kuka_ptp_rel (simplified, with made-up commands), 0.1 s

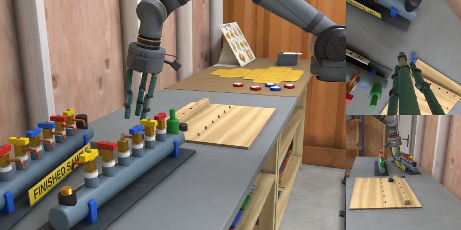R joints 12 -25 45 74 -20 56 -77, 722 62 98, 24 -1 -97, 95 -21 23, 36. Torso joints 731. Base. Camera 176 1028 397, 39 -88 -27, -92 -40 -2

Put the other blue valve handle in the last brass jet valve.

PTP_REL {A1 0.68, A2 0.55, A3 1.16, A4 0.71, A5 -0.85, A6 -2.94, A7 3.03}
